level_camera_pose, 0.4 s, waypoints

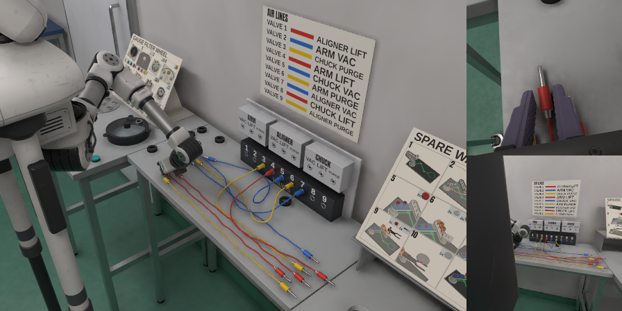R -237 894 1262, -44 71 55, 79 1 62, 20. Camera 917, 0 55 83, 100 1 0
R441723565456571555579501562020

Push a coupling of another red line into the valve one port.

R441726565456571555579500562000
